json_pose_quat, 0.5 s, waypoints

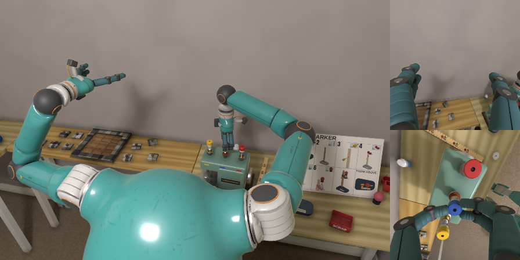R 536 -64 221, -1 -1 -100, -93 -36 1, 16, tips 0 -19 129, 12 15 130, -12 14 131. L 416 342 567, 98 -17 -7, -17 -99 -2, 126, tips 0 75 145, 12 -74 147, -12 -74 147. Base. Camera -401 -199 985, 78 22 -59, 24 -97 -4
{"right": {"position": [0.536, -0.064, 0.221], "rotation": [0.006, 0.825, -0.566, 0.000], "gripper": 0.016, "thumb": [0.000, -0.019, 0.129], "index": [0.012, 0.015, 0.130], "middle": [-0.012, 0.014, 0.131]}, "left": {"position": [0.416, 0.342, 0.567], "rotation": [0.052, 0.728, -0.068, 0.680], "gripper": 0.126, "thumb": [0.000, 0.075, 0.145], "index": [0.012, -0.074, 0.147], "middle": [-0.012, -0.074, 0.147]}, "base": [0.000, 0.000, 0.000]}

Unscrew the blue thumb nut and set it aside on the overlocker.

{"right": {"position": [0.537, -0.065, 0.221], "rotation": [0.004, 0.952, -0.305, -0.001], "gripper": 0.025, "thumb": [0.000, -0.024, 0.130], "index": [0.012, 0.020, 0.131], "middle": [-0.012, 0.020, 0.131]}}
